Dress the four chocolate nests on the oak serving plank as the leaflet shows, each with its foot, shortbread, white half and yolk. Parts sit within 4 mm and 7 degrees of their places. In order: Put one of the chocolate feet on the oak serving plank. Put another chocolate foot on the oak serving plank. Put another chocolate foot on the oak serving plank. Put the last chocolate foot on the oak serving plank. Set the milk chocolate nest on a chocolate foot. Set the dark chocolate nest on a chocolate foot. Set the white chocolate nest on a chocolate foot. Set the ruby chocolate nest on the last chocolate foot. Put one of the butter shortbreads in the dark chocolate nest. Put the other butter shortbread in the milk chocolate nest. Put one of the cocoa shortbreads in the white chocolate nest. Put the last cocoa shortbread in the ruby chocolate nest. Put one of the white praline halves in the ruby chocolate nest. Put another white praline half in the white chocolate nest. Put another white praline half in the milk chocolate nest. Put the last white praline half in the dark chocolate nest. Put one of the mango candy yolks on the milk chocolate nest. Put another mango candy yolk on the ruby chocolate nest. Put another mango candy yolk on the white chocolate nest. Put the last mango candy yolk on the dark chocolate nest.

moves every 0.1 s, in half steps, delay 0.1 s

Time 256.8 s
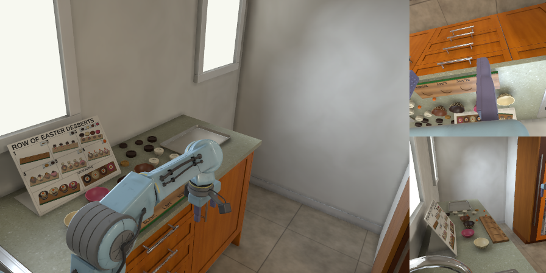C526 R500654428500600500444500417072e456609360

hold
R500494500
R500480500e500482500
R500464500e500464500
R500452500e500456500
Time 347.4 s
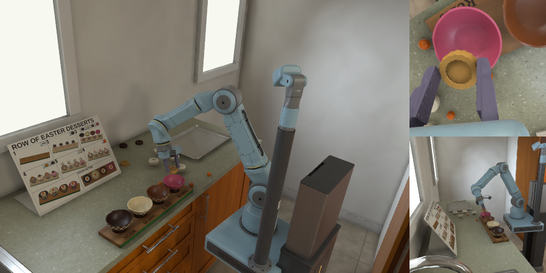C526 R469694549525594476425503434043e523605543

R447498408
R446498407
R445496409500500500500
R446496407
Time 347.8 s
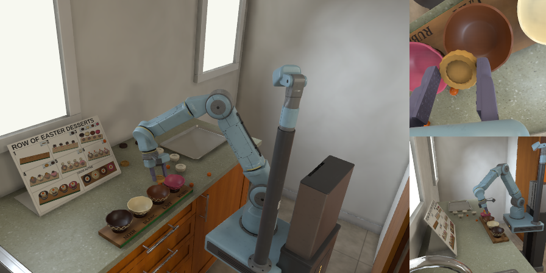C526 R457694529525594476425503434043e516608536

R445498409500498500500
R445500409
R445502409
R447504408500500500500
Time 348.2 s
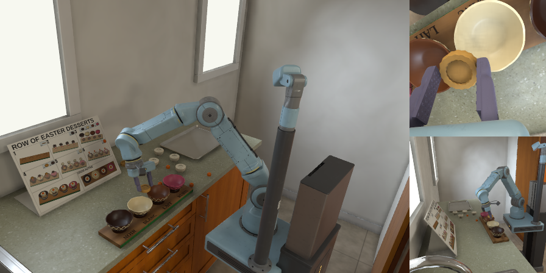C526 R445693509525594476425503433043e506614529

R447508408
R449514413
R458522427
R467530443
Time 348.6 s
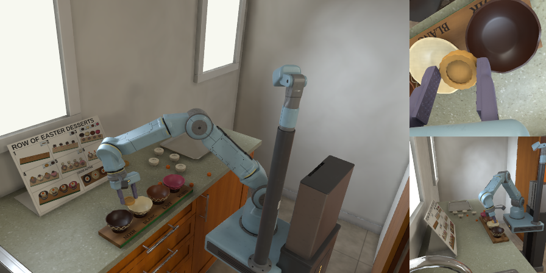C526 R433695490526594477426504433043e496623519

R480528469
R491522486
R497510496
hold
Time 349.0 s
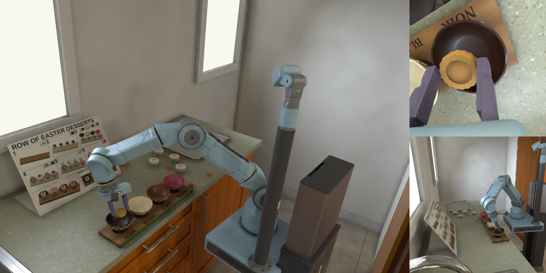C526 R428700482526594476425504433043e491629515

R500500500
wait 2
R500502500
R498508499
R496522495
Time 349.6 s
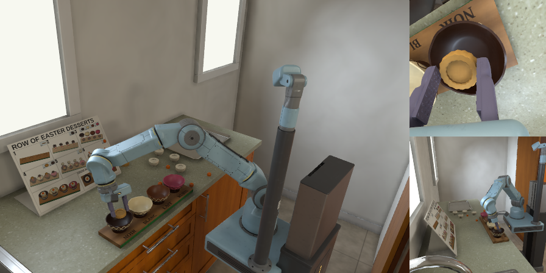C526 R428701482525594476425503433043e490630515

R495536493501500498500
R496538495e485520503
R498532499
R501520503
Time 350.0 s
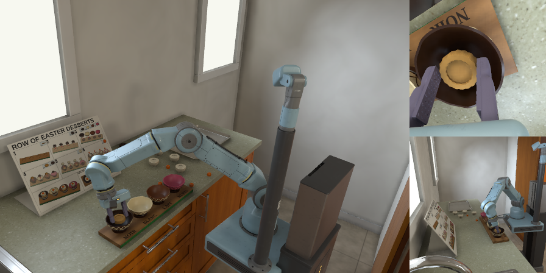C526 R427707480526594477426504433043e488633514

R501514498
R500508500
R500504500
hold
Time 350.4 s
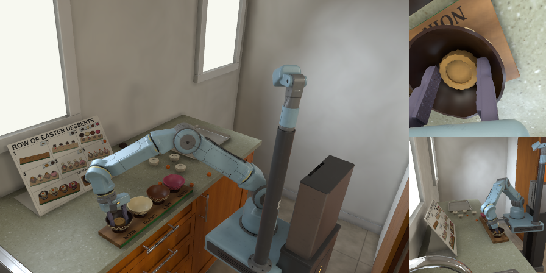C526 R427711480526594477425504433043e487634515

hold
R500500500500500500503
hold
hold
hold
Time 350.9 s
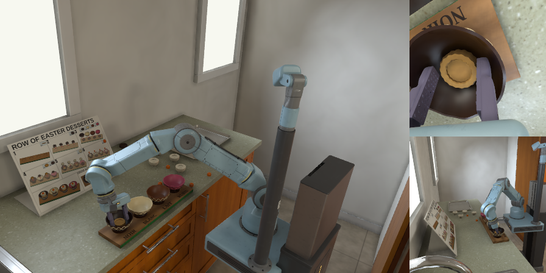C526 R427711480526594477425504433046e487634515

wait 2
R500498500
R498494499
R498482499
R500468504
R499456522
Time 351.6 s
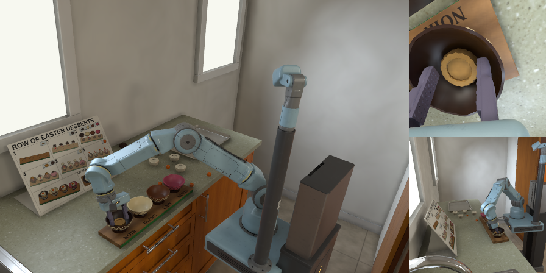C526 R427709480526594477425504433046e487634515

R498452546500506500507
R498460576500520500500
R499472599498534499500
R495482614497548501500
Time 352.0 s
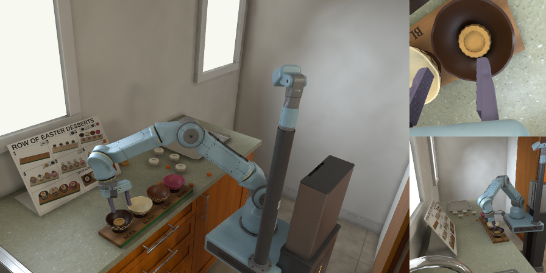C526 R427700490524594475421504438053e491629520

R495490618497556501500
R496496616497560501500
R495500618497562501500
R494504620497560501500
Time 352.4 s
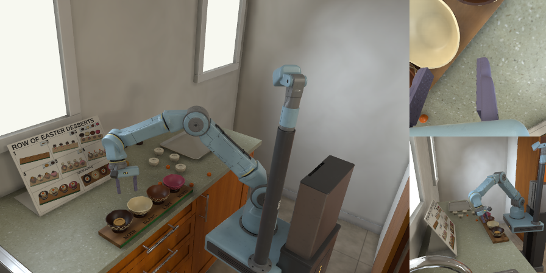C526 R426697518510593465402503479053e498622535

R494504620497560501500
R493504621497560501500
R493504619499560502500
R490504620499560502500
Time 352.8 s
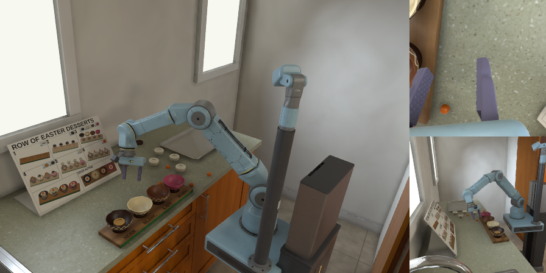C526 R425698540495592462402502519053e501620542

R487504620498560504500
R486504622498560504500
R483506620499560502500
R474506620501560503500
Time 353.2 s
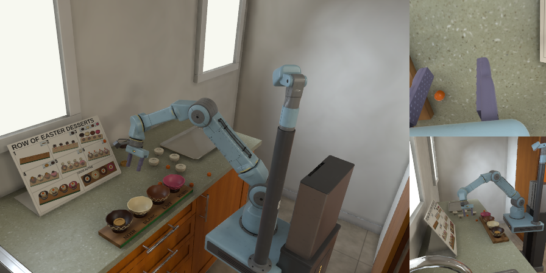C526 R423699567477592467420501560053e502622550

R468506619501560503500
R460508612500558504500
R456516606501552503500
R462530582501536503500
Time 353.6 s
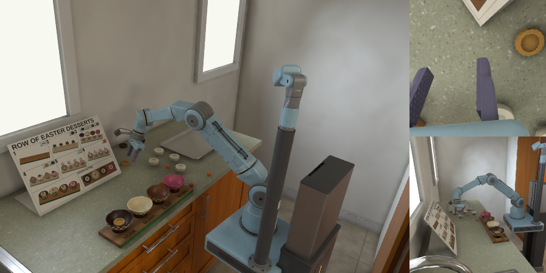C526 R416700592463591480454501589053e498630557

R471540557501522503500
R485536533
R494528511502502501500
R497514501
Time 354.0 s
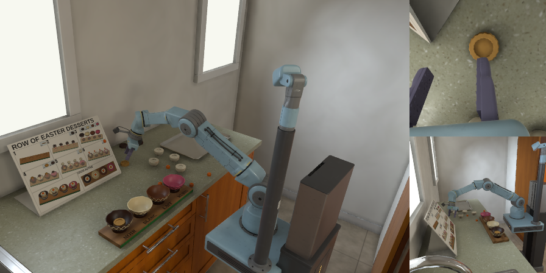C526 R410707606460591488472501596053e493641563

hold
R498502499500500500500
R501500498
R500500500
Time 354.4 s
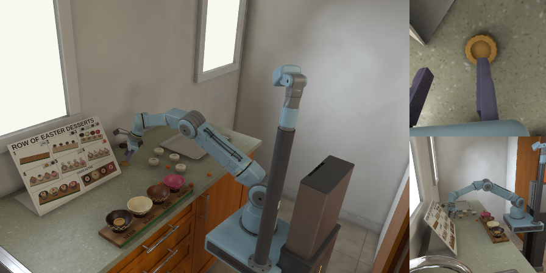C526 R410709606459591488473500596053e492642564

R493506510
R485516519
R480532528499500502500
R478538529
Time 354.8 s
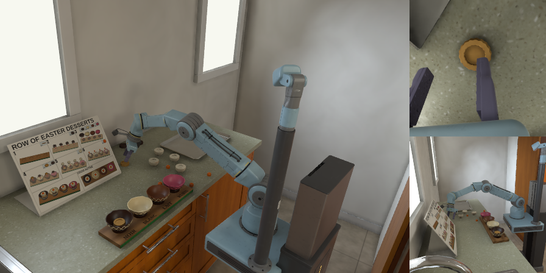C526 R408712609459591488473500596053e491645565

R485538519
R493532505
R499520497
R502514496
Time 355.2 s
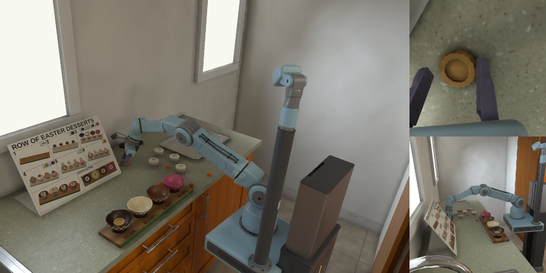C526 R405719612459590488473500596053e489654569

R502506496
R500500496
hold
hold
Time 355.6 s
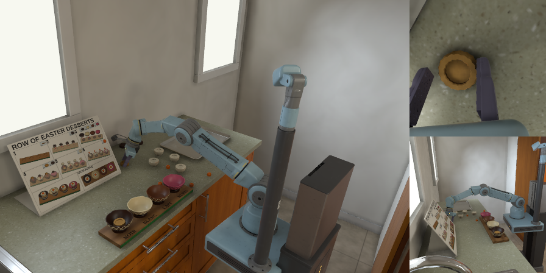C526 R406720612458590488472500596053e489654569

R500500500500500500488
hold
hold
hold
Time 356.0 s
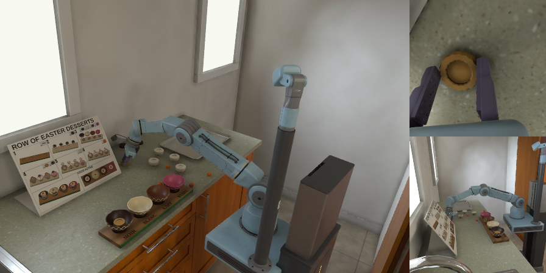C526 R406720612458590488472500596043e489653569

hold
R500500500500500500497
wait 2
R500496500
R500488500
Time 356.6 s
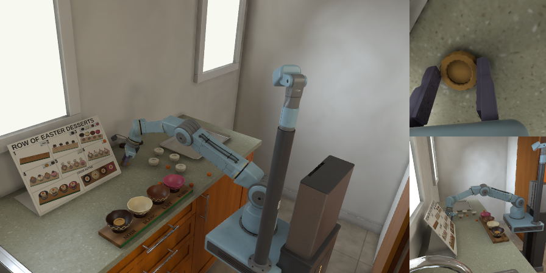C526 R406720612458590488472500596043e489653569

R503472499
R505456496
R516440484500498500500
R531432469498494499500
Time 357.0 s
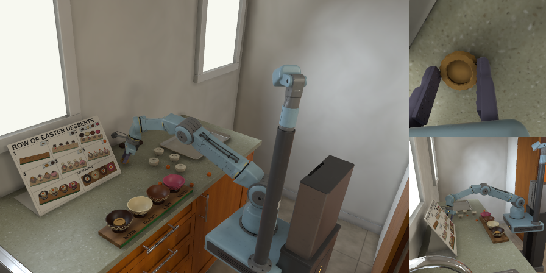C526 R406713611458590488472500596043e491647567

R549438451498488499500
R563452438500484500500
R571468427500482500500
R574482422499480497500
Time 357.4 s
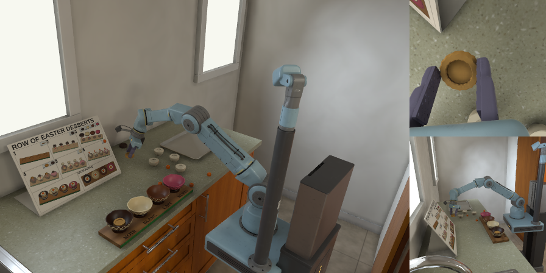C526 R416702601459590485465500594043e497633561

R574490417497480496500
R573490415499482497500
R568490412498482499500
R561492408498480499500
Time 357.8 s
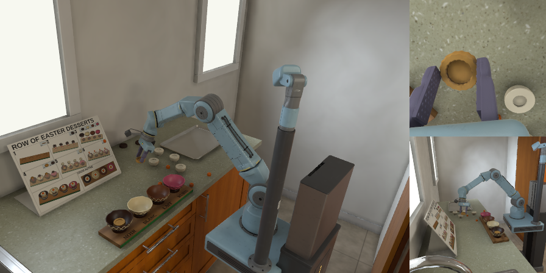C526 R431699584463590479452501588043e509616552

R555494407499480497500
R552492401499480497500
R548492399499480497500
R544494398499482497500
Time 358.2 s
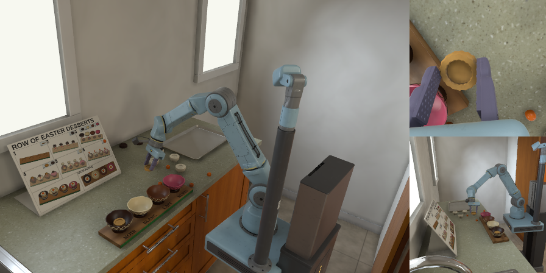C526 R444697563467590473440502580043e520606543

R539500398498482499500
R537506402498482499500
R530520419499486497500
R523530440
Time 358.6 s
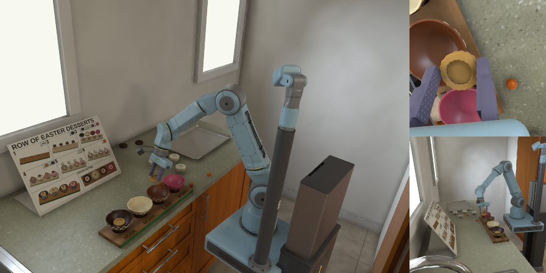C526 R453697542471590469430502571043e527601535

R514530466500496500500
R505522487
R501514498
hold
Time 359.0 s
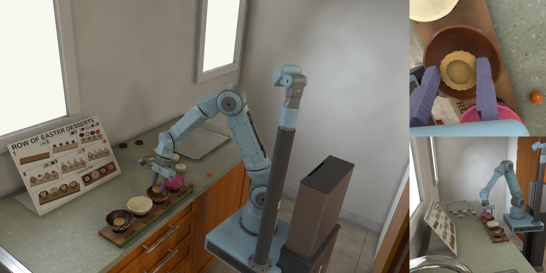C526 R456703533473591468427502568043e527601533

hold
hold
R500510500
R501522498497500501500
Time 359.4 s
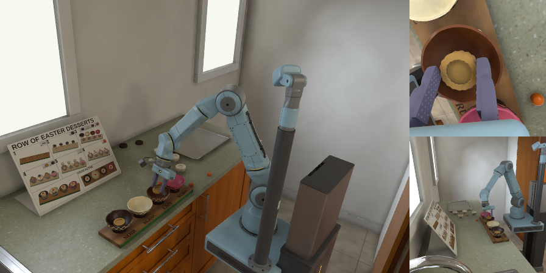C526 R456703533473591468427503568043e526601533

R501528498
R500526500
R500522500
R500516500
